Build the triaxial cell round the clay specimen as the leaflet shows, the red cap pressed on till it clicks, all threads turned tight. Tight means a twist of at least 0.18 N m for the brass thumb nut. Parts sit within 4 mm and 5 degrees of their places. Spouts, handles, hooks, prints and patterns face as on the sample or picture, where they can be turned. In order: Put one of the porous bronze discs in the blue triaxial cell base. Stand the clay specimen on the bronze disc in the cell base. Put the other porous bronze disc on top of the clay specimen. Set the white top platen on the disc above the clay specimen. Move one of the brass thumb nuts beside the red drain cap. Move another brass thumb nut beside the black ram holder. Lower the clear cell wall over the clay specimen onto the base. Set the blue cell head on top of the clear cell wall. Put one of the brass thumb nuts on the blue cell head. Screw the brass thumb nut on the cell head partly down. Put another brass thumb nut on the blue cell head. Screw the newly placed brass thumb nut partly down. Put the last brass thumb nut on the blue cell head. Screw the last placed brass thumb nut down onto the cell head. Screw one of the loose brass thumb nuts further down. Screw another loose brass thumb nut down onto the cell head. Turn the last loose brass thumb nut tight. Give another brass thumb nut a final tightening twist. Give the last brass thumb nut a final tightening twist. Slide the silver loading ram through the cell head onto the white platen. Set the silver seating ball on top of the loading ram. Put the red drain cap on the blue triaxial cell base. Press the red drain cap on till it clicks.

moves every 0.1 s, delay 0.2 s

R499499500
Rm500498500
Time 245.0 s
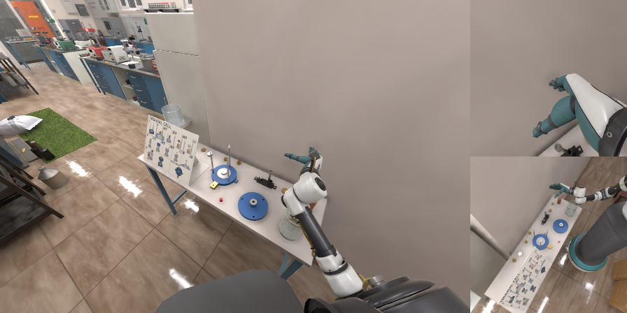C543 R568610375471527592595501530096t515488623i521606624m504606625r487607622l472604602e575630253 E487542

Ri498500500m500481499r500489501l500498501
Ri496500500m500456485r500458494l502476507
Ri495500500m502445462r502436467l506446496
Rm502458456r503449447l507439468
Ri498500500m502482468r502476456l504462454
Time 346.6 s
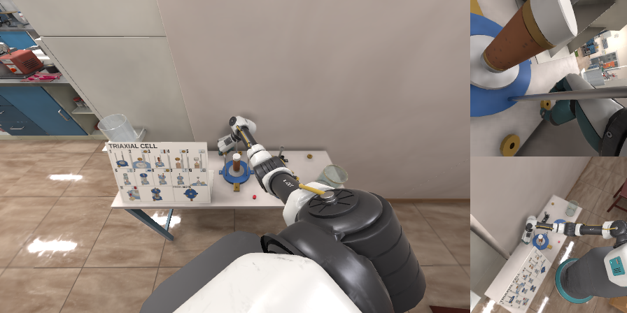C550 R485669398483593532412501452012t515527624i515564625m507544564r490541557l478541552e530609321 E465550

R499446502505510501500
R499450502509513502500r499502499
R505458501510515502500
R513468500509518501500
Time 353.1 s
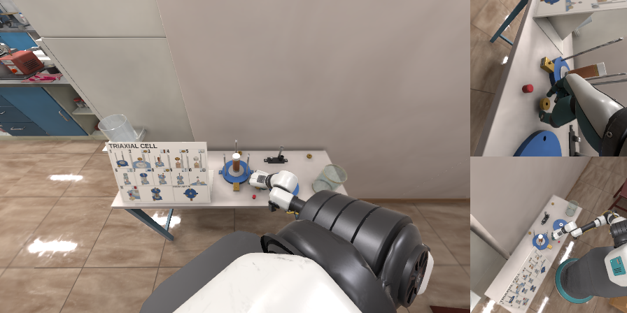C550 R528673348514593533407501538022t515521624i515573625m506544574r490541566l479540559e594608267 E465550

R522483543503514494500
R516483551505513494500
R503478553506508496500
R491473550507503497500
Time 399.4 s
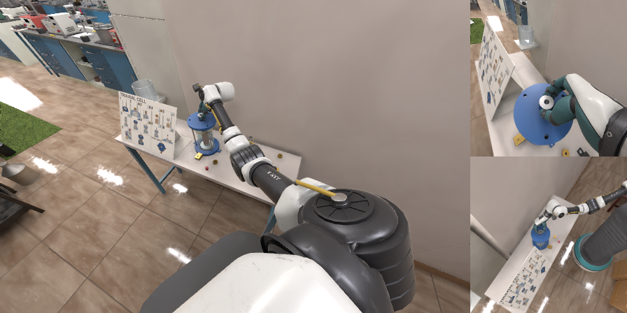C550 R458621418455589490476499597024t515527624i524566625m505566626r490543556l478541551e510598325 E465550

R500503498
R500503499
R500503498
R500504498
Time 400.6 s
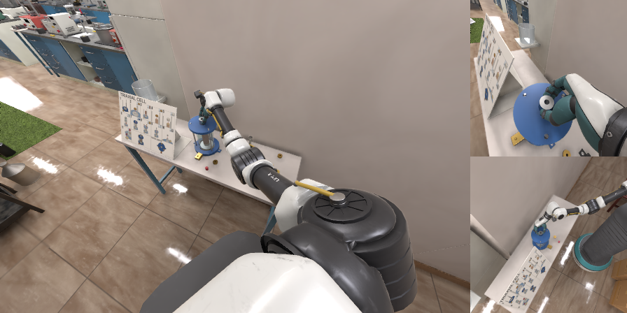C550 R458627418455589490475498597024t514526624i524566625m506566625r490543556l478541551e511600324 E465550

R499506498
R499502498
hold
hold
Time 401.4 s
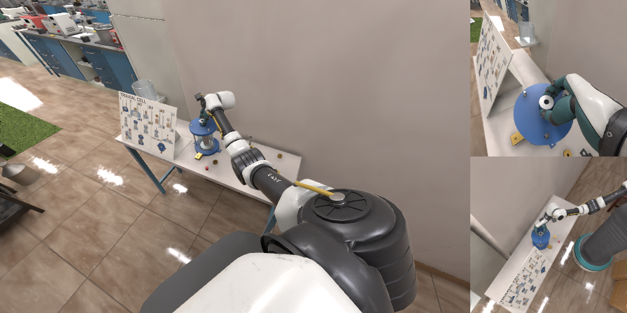C550 R458629418456589490475498597024t515526624i524566625m505566625r490543556l478541551e511601323 E465550

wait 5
R500498498t502520494i498489497m500490496
Rt501500500i500499500m500499500
Rt500498500i500502500m500502500
Rt500496500i500504500m500505500
Rt500491500i500510500m500511500r500499502l500499501
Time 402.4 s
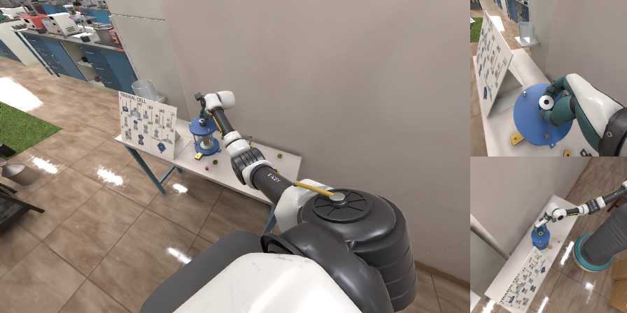C550 R458629418456589490475498597027t515524625i524567626m506566626r490543556l478541551e511601323 E465550

Rt500490500i500511500m500511500r501497503l501497503
Rt500494500i500507500m501506500r500499505l501498505
Rt500499500i500502500r500499503l501499503
Rr500501505l500500502
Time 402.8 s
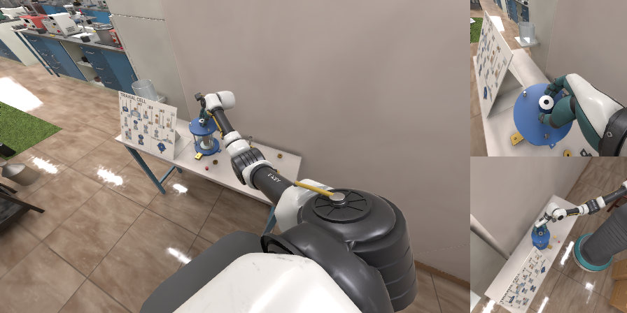C550 R458629418455589490475498597047t515516625i524577626m506577626r490541558l478539553e511601323 E465550

Rr500499505l500501503
Rr500499505
Rr500500502l500501503
Rr500500501l500500502
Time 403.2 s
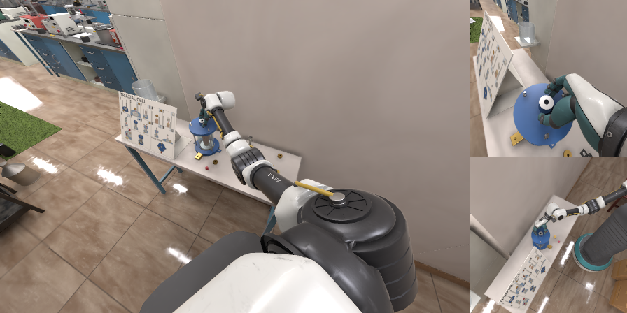C550 R458629418455589490475498597047t515516625i524578626m506578626r490541564l478539557e511601323 E465550

hold
hold
Rl501499500
hold
R500497497
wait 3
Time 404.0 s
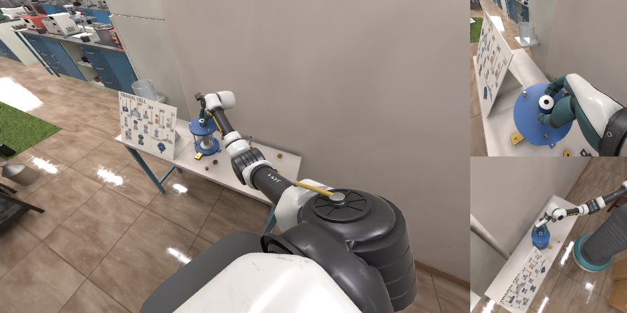C550 R458629418455589490475498597047t515516625i524578626m506578626r490540566l479539559e511601323 E465550

R502485497500501499500
R507474495500502499500t500501500i500499500m500499500
R522475490499507497500t500505499i500497499m500497499r500500499
R538490483498513495500t500503500i500497500m500497500r499500500
R548506479497516494500t500505499i500497499m500497499r500500499
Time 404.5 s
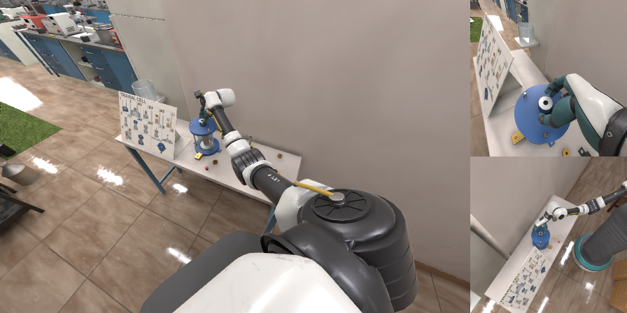C550 R459625417456589491476498597046t515516625i524577626m506577626r490540566l479539559e511601323 E465550

R550516478497517494500t500499500i500501500m500501500r500500501
R550522479497516493500t500499500i500500501m499500500
R549524479497516493500i500500501m500500501
R549523480497516493500i500499500
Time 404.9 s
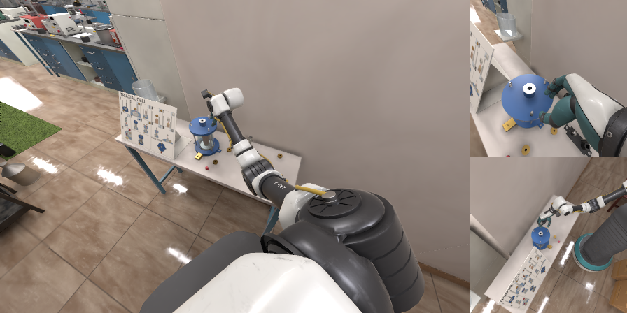C550 R475625411461592496494502600039t515521624i524574625m506574625r490540566l479539559e521610318 E465550

R549523479497517493500
R549521482497517493500
R550521484497517493500
R552521489497516493500
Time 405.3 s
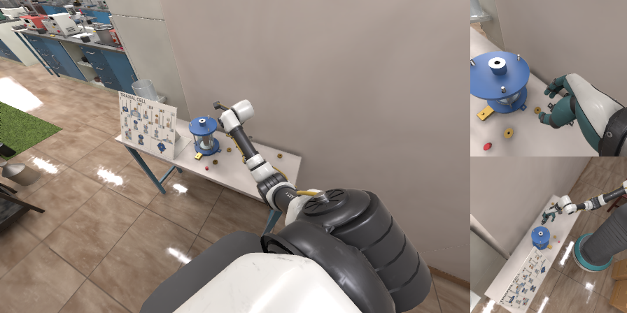C550 R494635404469595500517505598041t515519624i524574625m506574626r490540566l479539559e534618310 E465550

R553520492497516493500
R554519495497516493500
R554519496497517493500
R553519497497517493500
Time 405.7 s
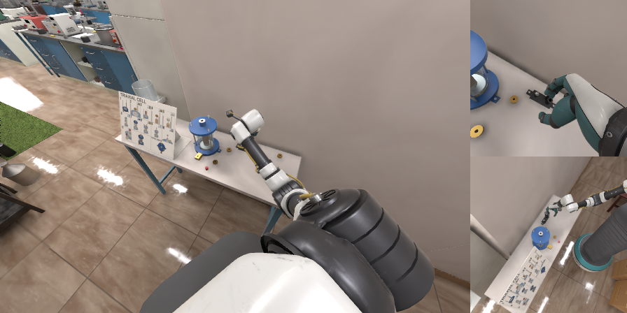C550 R514644400478597502538506592041t515519624i524574625m506574626r490540566l479539559e547621305 E465550

R553519497497517493500
R553519498498516493500
R553519498498516493500
R553519498497516493500
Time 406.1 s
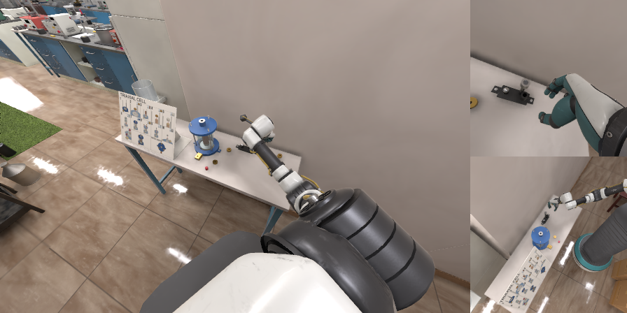C550 R535652399487599503558506581041t515519624i524574625m506574626r490540566l479539559e558619304 E465550

R550518498497516494500
R542519497498514495500
R533520498499511495500
R520521498499506497500
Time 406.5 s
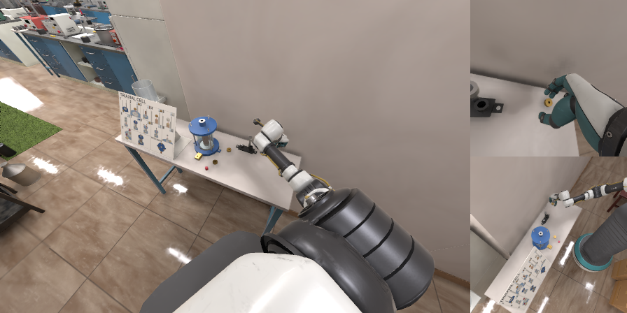C550 R555659399495600501574503567041t515519624i524574625m506574626r490540566l479539559e564616304 E465550

R510519499499503498500
R503512499500501499500
hold
hold
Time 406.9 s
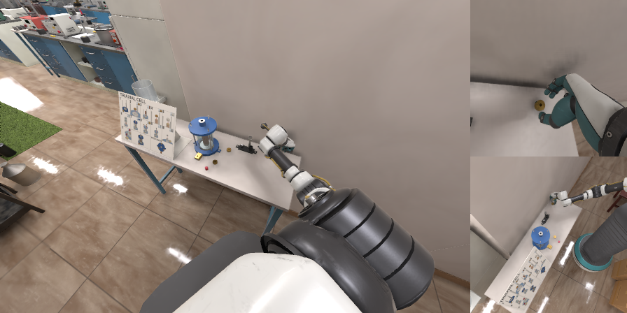C550 R565668398500600499581501559041t515519624i524574625m506574626r490540566l479539559e563616304 E465550

hold
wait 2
R499499500
hold
hold
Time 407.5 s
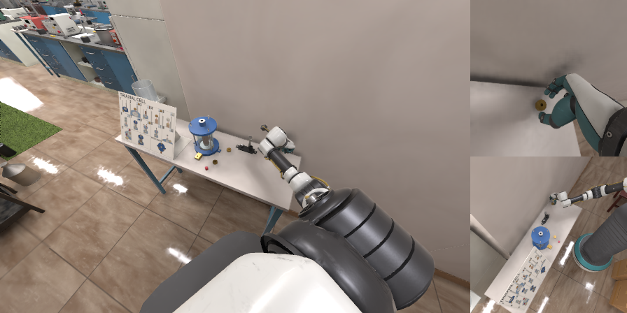C550 R566669398500600500581500558041t515519624i524574625m506574626r490540566l479539559e563616304 E465550

hold
R499504499
R499510499
R499513499
R499510500
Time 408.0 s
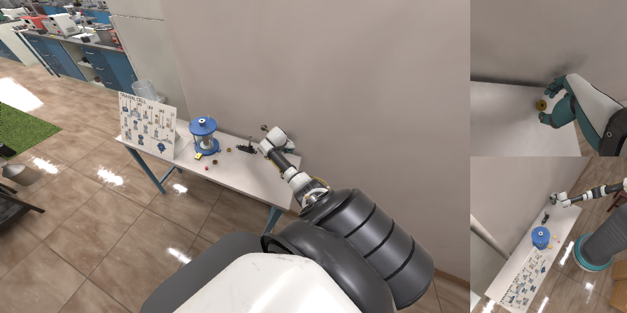C550 R565670399500600500581500558041t515519624i524574625m506574626r490540566l479539559e562617304 E465550

hold
hold
hold
Rt500505500i500495500m500494499
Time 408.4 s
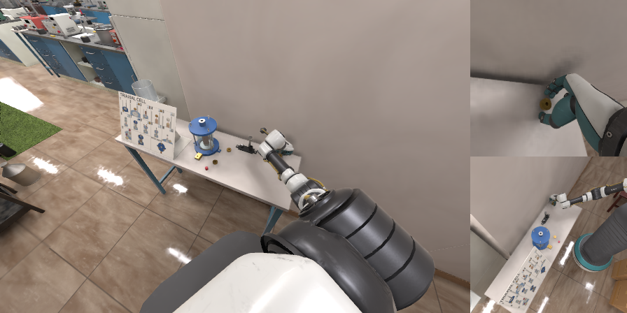C550 R565674399500600500581500558041t515519624i524574625m506574626r490540566l479539559e560618304 E465550

R499499499
Ri500495500m500494500
Rt500504500i500495500m500495500
Ri500495500m500496500
Rt500504500i500495500m500495500
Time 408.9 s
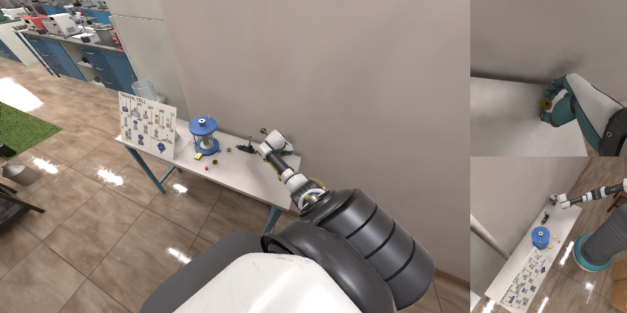C550 R565675399500600500581500558031t515523624i524569625m506569625r490540566l479539559e559618304 E465550

Rt500504500i500495500m500495500
Rt500501500i500495500m499500500
Rt500499500i500497500m500501500
Rt500506499m500497499r500500499
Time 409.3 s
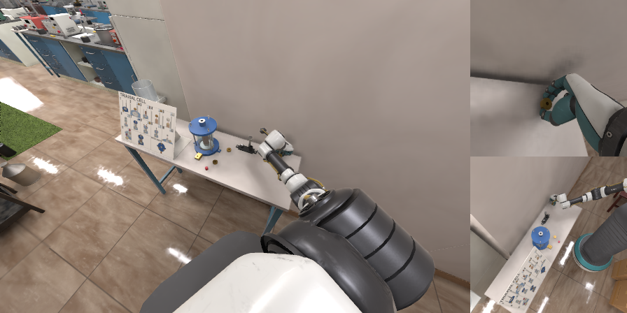C550 R565675399500600500581500558023t515526624i524564626m506564626r490540566l479539559e559618304 E465550

Rt501512497i499497498m500494498r500500497l500501498
Rt501510498i499498499m500495499l501500497
Rt501509498i499497499r500500497l501500497
Rt501509498i499496499m500495498r500500497l501501497
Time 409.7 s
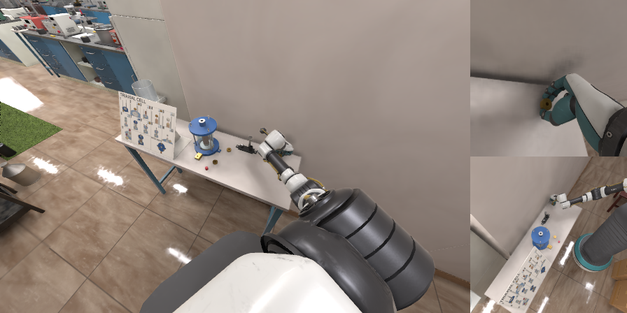C550 R565675399500600500581500558022t515526624i524562626m506563625r490540565l479539559e559618304 E465550

Rr500500497l501500498
Rr500500497l500500498
Rr500500497l500500498
R499495499
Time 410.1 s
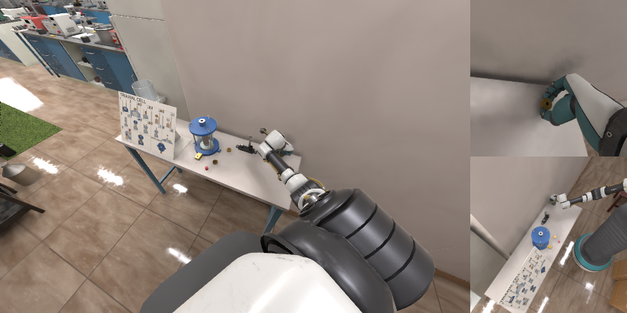C550 R565675399500600500581500558021t515527624i523563625m506563625r490540562l479540555e559618304 E465550

R497483499500499501500r500501497l500501498
R493468498500497500500
R483457496500493500500
R472453494500488500500
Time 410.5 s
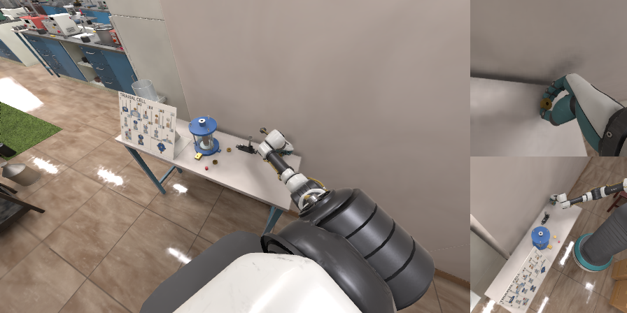C550 R565673399500600500581500559021t515527624i523563625m506563625r490540559l479540553e560617304 E465550

R462455493500484500500t500510497r499501499l500501499
R457458492500482500500t500512497i500495498m500494498
R454460492500481500500t501513497i499494498r500501499
R454460492500480500500r500502499
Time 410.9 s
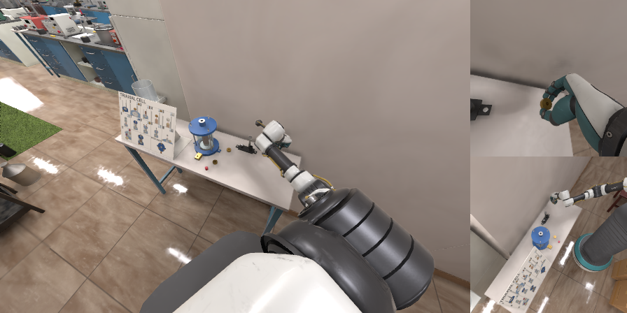C550 R556657397500600500572500569021t515527624i523563625m506563625r490541557l479541552e565616303 E465550

R455460492500480500500m499493497
R455461492499481500500
R454460492499481500500
R454460492500481500500
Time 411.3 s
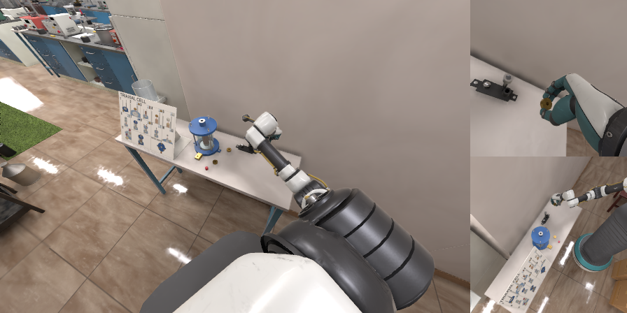C550 R539642394500600500552500585021t515527624i523563625m506563625r490543556l478541551e561617303 E465550

R457462492500481500500
R460464492500482500500
R465469493500485500500
R470474494500488500500
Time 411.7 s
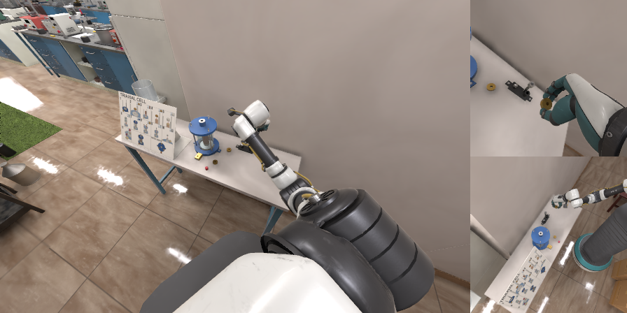C550 R522628391501600500529500596021t515527624i523563625m506563625r490543556l478541551e550619307 E465550

R482484496500493500500
hold
Rt500508498i500496499m500496498
hold
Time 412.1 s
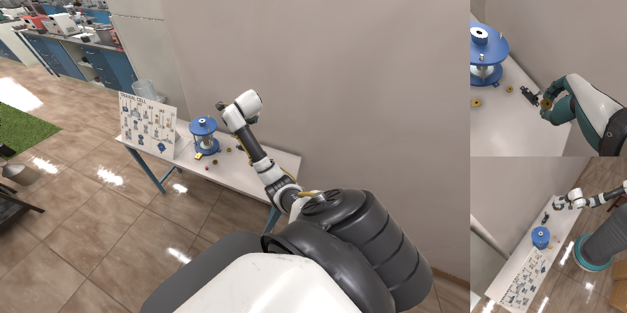C550 R511618389501600500513500599021t515527624i523563625m506563625r490543556l478541551e539619310 E465550

R500498498
B502501499
B506504496
B513508491
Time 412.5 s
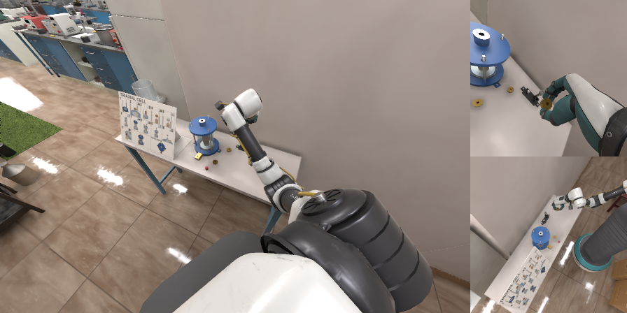C550 R511618389501600500512500599021t515527624i524563625m506563625r490543556l478541551e538619310 E465550

B520512486
B527516482
B534519478
B539522474
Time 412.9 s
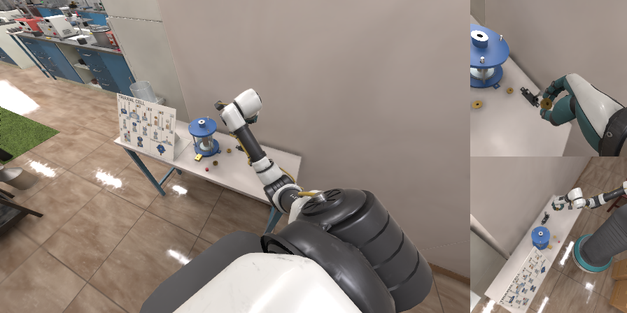C550 R510618389500600500512500599021t515527624i524563625m506563625r490543556l478541551e537619310 E465550

B544525470
B547527468
B551529466
B552530465
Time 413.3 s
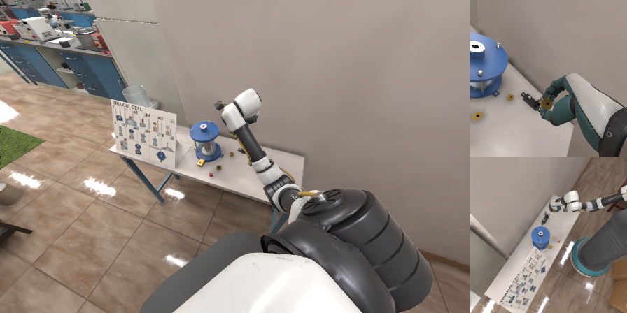C550 R510618389501600500512500599021t515527624i524563625m506563625r490543556l478541551e538619310 E465550

B553530465
B552530465
B551529466
B548527467
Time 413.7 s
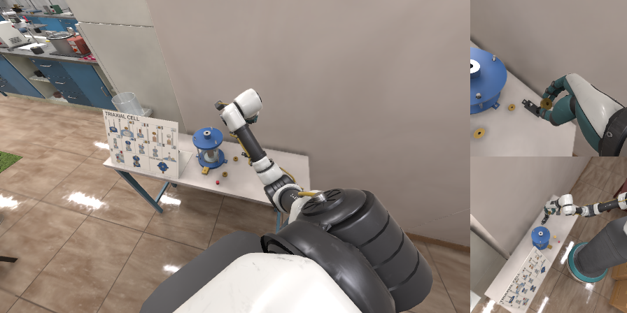C550 R511618389501600500512500599021t515527624i524563625m506563625r490543556l478541551e539619310 E465550

B545525470
B541523472
B535520476
B529517480
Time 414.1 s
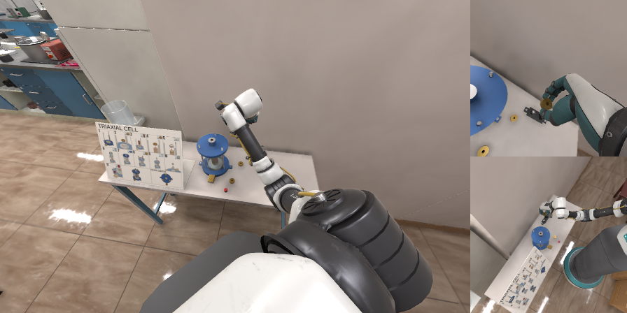C550 R511618389501600500512500599021t515527624i524563625m506563625r490543556l478541551e540619310 E465550

B523514485
B516510489
B509505494
B503504496
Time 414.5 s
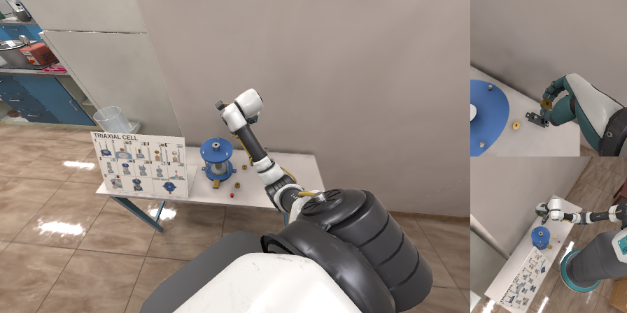C550 R511618389501600500512500599021t515527624i524563625m506563625r490543556l478541551e540619309 E465550

B503511493
B506523484
B511536475
B514547468
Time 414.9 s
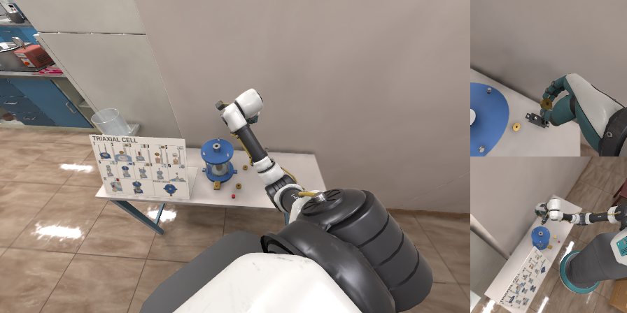C550 R511618389500600500512500599021t515527624i524563625m506563625r490543556l478541551e538619309 E465550

B517555463
B519562458
B521564456
B521565455
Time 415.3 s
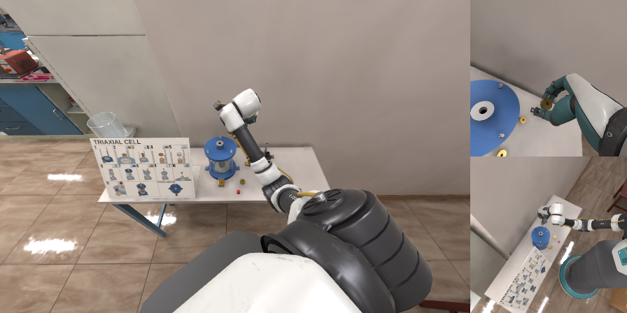C550 R509618388501600500512500599021t515527624i524563625m506563625r490543556l478541551e536619309 E465550

B520563456
B518558460
B516551465
B513541471
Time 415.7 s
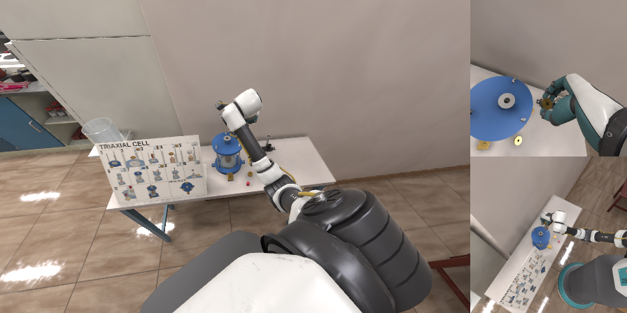C550 R511618389501600500512500599021t515527624i524563625m506563625r490543556l478541551e539619310 E465550

B509530479
B505518487
hold
hold
